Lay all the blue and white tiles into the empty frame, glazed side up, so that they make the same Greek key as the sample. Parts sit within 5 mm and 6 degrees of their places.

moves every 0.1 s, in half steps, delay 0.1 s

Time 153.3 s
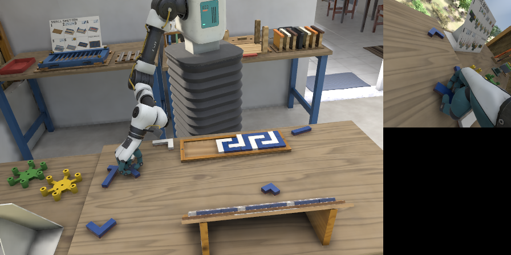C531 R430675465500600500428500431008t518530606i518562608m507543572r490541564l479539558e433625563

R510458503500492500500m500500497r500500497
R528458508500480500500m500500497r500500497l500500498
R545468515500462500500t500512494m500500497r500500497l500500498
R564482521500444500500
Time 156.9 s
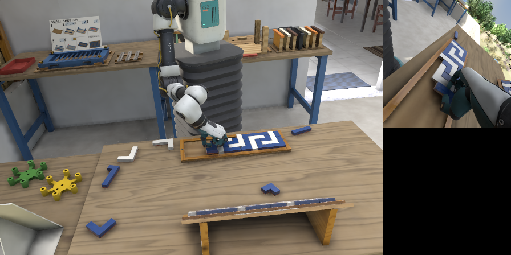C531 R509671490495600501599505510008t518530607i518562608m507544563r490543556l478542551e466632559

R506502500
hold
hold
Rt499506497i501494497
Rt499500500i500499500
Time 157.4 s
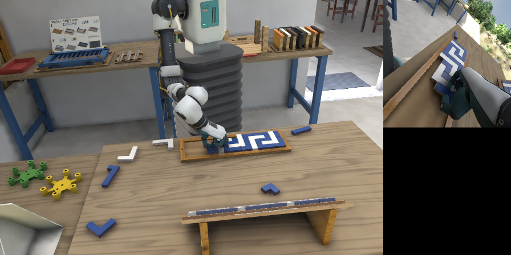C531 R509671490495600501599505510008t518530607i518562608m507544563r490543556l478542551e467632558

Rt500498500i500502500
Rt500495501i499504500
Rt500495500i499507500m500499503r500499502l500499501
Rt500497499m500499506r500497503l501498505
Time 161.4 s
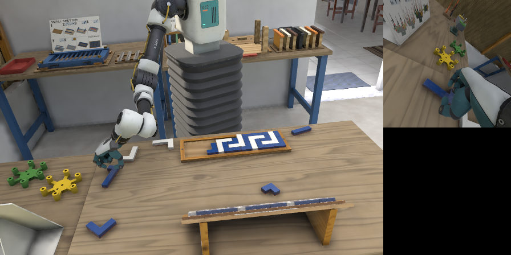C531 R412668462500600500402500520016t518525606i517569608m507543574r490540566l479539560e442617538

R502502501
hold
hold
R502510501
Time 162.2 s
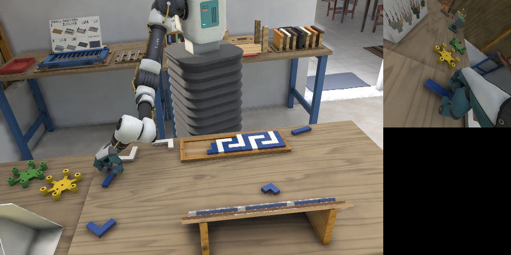C531 R411673462500600500403500522016t518525606i517569608m507543574r490540566l479539560e444616537

R502516501
hold
R502502501
hold
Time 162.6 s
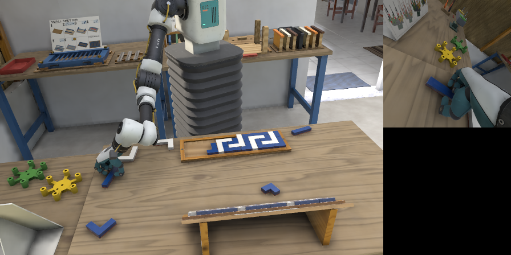C531 R411675462500600500403500522016t518525606i517569608m507543574r490540566l479539560e445617536

hold
Rt500505500i501494500
hold
Ri501494500
Rt500502500i501494500
Rt500499500i500499499
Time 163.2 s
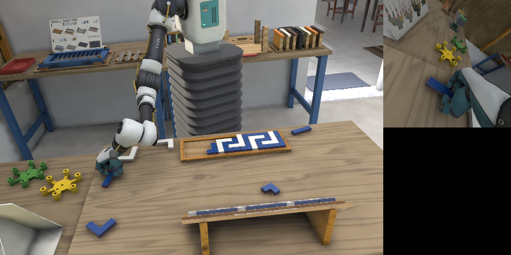C531 R411675462500600500403500522009t518529606i518564608m507543574r490540566l479539560e445616536

Rt500501498i501496497m500500499l500501499
Rt500507496i501493495m500500497r500500497l501500497
Rt501510496i502490495l501500497
R502494501m500500497r500500497l501500497
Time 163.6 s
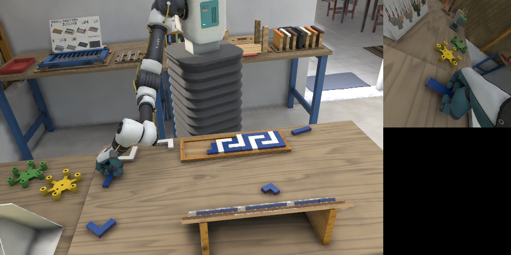C531 R411675462500600500403500522008t518529606i518562607m507543573r490540565l479539559e445617536

R502480501t501511496i502488495m500500497r500500497l501500497
R500466500t501511495i502487494m500500497r500500497
R502460501m500500497r500500497l500500498
R502462501
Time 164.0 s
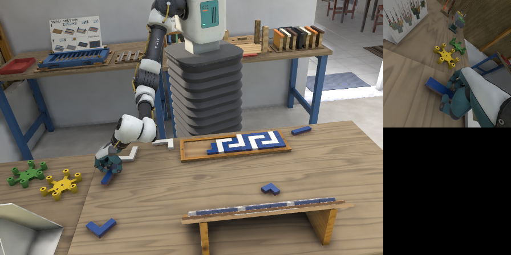C531 R411670462500600500403500522007t518530607i519561608m507543568r491539560l479539555e444616537

R502472501m500500497r500501498l500501498
R502482501
hold
Rm500501498r499501499l500501499
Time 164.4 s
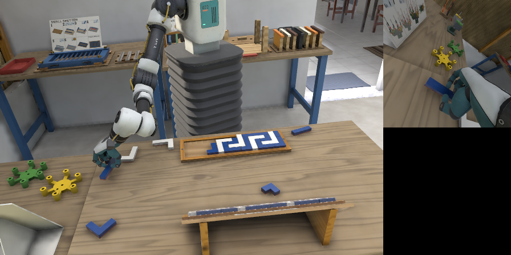C531 R411665462500600500403500522007t519530607i520561609m507543565r491540558l479540552e441616537

hold
hold
Rm500501499r500501499l500501499 B499503500
B496511500
B492522501
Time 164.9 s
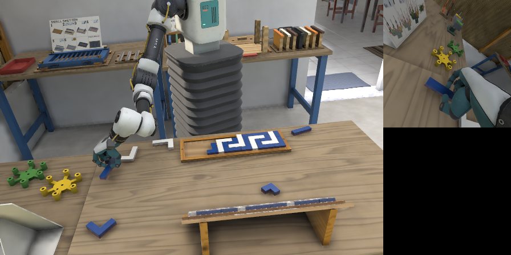C531 R411665462500600500403500522008t519530607i520562609m507544563r490541557l479541552e442616538

Rr500502499 B489533501
R505496507 B486541501
B484547501
B483550501
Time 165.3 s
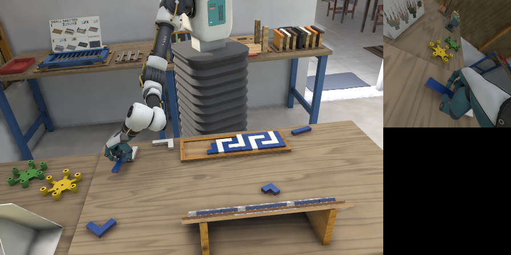C531 R422665471500600500403500522008t519530607i520562609m507545563r490543556l478542551e452616547

B483550501
B484546501
B487540501
B490531500
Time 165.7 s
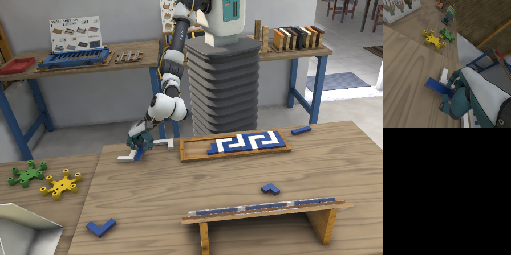C531 R438665485500600500402500522008t519530607i520562609m507545563r490543556l478542551e469616562

B493521500
B496510500
hold
hold
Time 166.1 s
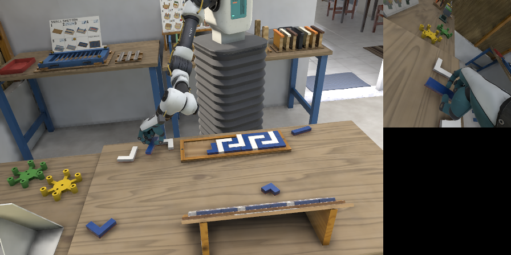C531 R448665494500600500402500522008t519530607i520562609m507545563r490543556l478542551e477616569

hold
hold
hold
hold
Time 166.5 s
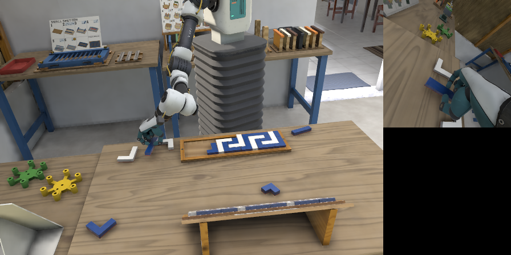C531 R447665493500600500402500522008t519530607i520562609m507545563r490543556l478542551e477616569

hold
R519496506500486500500
R540492508500470500500
R564494515500454500500t501512494
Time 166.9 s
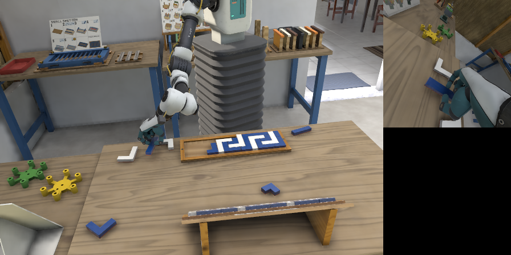C531 R448665494500600500402500518008t519530607i520562609m507545563r490543556l478542551e476617571

R579496518500442500500
R587498519500436500500
R588500517500434500500
R587500519500434500500
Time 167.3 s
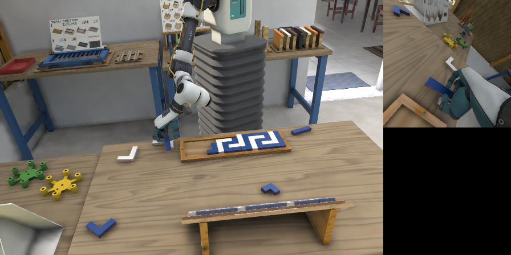C531 R462664496500600500401500484008t519530607i520561609m507545563r490543556l478542551e477624582

R585500517500436500500
R585502517500436500500
R587504519500436497500
R587504519500436497500
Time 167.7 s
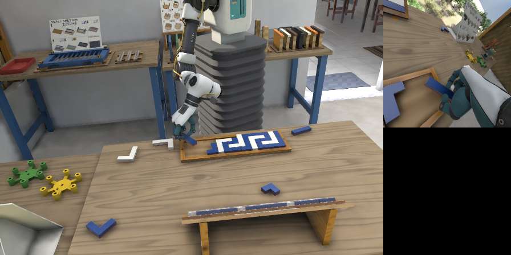C531 R483664501499600500424500435008t519530607i520561609m507545563r490543556l478542551e481630594

R585504517500434500500
R585506517500434500500
R585506517500436500500
R578508517500442500500
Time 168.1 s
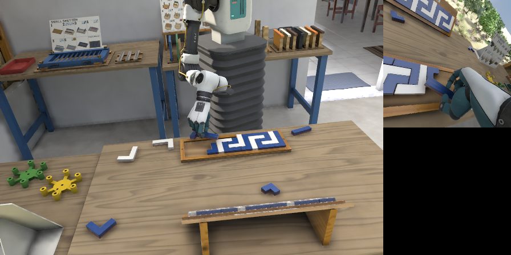C531 R501665504500600500464500407008t519530607i520561609m507545563r490543556l478542551e487633603

R565508513500450500500
R546510511501464498500
R529512506500480497500
R515510505498490499500
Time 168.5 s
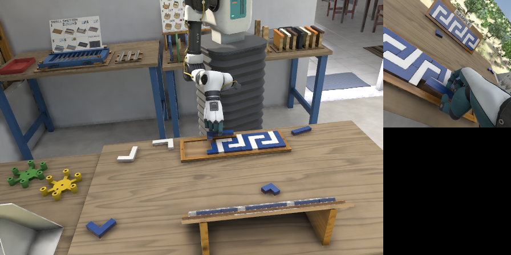C531 R515666507499600500500500400008t519530607i520561609m507545563r490543556l478542551e493635606

R506504502
hold
hold
hold
R502502501504500501500
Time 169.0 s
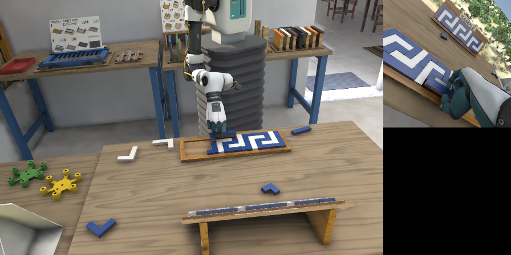C531 R517667507500600500505500400008t519530607i520561609m507545563r490543556l478542551e493635607

R503504503510498501500
R503504503510498501500t501512493i501488494
R503506500
R502510501
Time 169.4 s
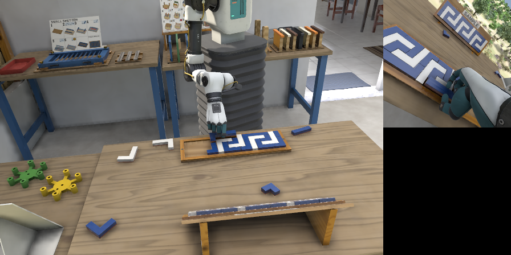C531 R517668508500600505506505400008t519530607i520562609m507545563r490543556l478542551e493635605

R502512501
R502510501
R503508497
R501506496
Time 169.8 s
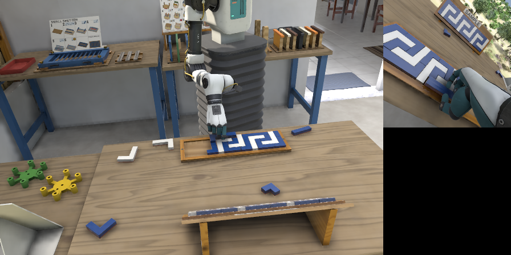C531 R517670508500600505506505400008t519531607i520562609m507545563r490543556l478542551e494635605

R503508497
R503508500
R506504500
hold
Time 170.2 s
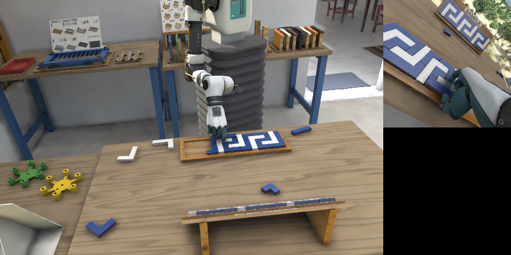C531 R517671507500600505506505400008t519531607i520562609m507545563r490543556l478542551e494635605

hold
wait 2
R501502498
R503502497
hold
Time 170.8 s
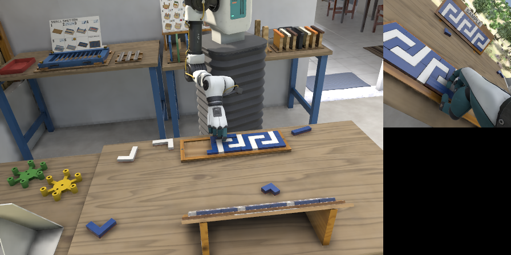C531 R517672507500600505506505400008t519530607i520562609m507545563r490543556l478542551e494635604

R502500501
hold
hold
hold
hold
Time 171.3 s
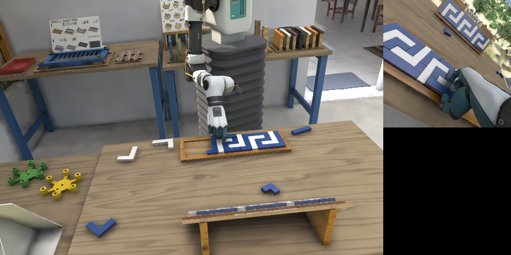C531 R517671507500600505506505400008t519530607i520562609m507545563r490543556l478542551e494635605

hold
Rt500506497i500493497
Rt500501500i500499500
Rt500498500i500502500
Rt500495501i500505500
Rt499494501i499508500m500499503r500499502l500499501
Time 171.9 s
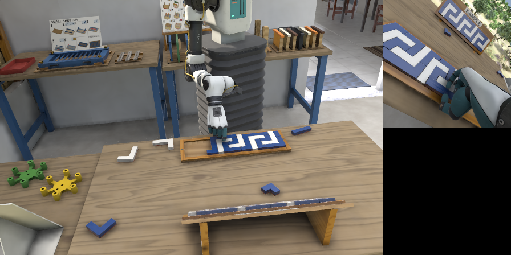C531 R517671507500600505506505400008t519530607i520562609m507545563r490543556l478542551e494635604

Rt498497499i498505499m500499507r500496504l501497503
Rm500498507r500499505l500499504
Rm500500506r500499503l500499503
R502494501i499500499m500500505r500501504
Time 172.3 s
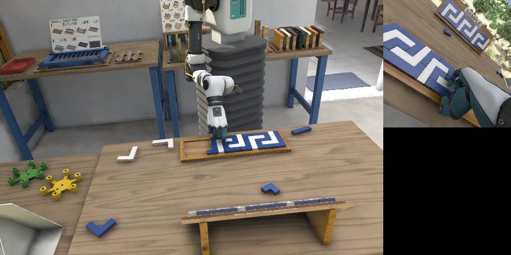C531 R517671507500600505506505400016t518525607i518569608m507544569r490540560l479540554e494635604

R502480501l500500503
R487470497500508500500r500501503
R461470493500522500500r500500502l500500503
R428476489499538502500
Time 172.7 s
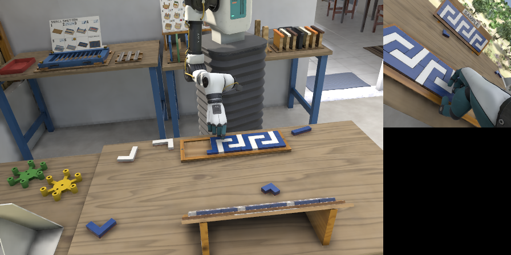C531 R517668507500600505505505400016t517525606i517569608m507543574r490541563l478540557e493634604

R397488483499556502500r500499501l501500501
R378496480499566502500l501500501
R371498479499570502500r500499501
R372498477497570500500
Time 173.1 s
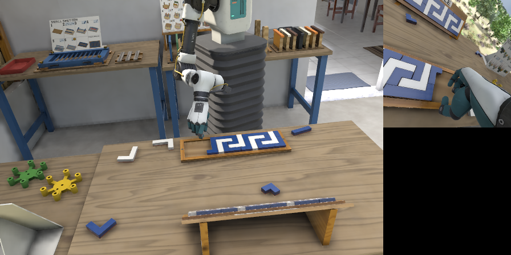C531 R495664503501600504466505406016t517525606i517569607m507544574r490541565l479539559e479631600

R375500477497568503500
R372502477497570503500
R374504479497570503500
R372506477499570504500
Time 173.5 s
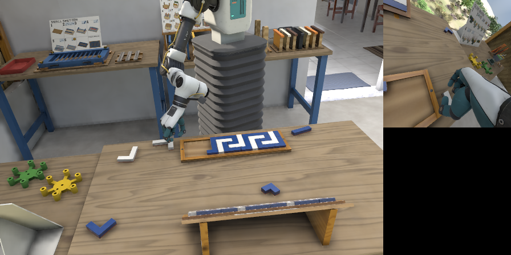C531 R467664498502600502424503436016t517525606i517569607m507544574r490540566l479539559e465623592

R375506477500568503500
R381508480500566503500
R395510481499558504500
R420514486499546504500
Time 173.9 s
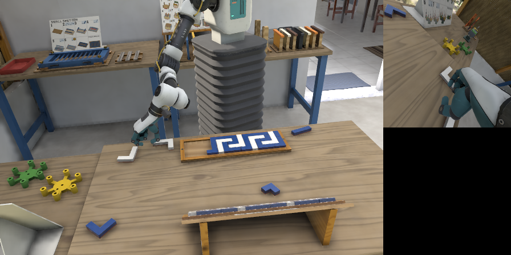C531 R439665493501600501402501481016t517525606i517569607m507544574r490540566l479539559e463615579

R447518491499530502500
R475516495500516500500
R494508498
hold
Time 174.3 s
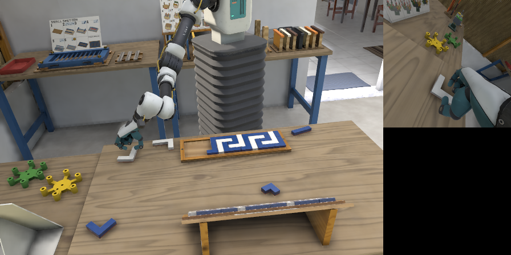C531 R426668491501600500400501507016t517525606i517569607m507544574r490540566l479539559e467610569

hold
R503502503
hold
R502506501
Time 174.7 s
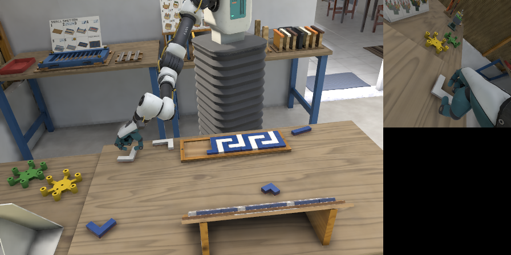C531 R426669491500600500400500507016t517525606i517569607m507544574r490540566l479539560e468610568

R502514501499500502500
R502522501
R503526503
R503526503
